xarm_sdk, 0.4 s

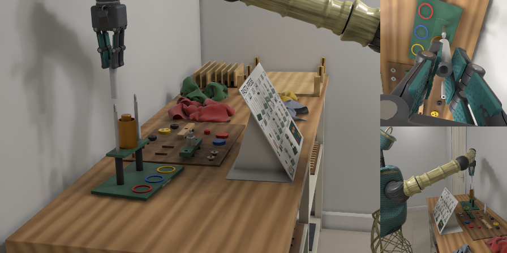R 942 -139 361, -1 -1 -100, 82 -57 0, 16. Base. Camera 1097 1525 643, -20 -94 -27, -97 22 -4
arm.set_servo_cartesian([942.1, -138.6, 361.0, -179.9, 0.6, 55.0])
arm.set_gripper_position(121)
base.move(0.0, 0.0, 0.0)

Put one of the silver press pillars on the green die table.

arm.set_servo_cartesian([945.3, -128.3, 357.1, -180.0, 0.3, 55.0])
arm.set_gripper_position(64)
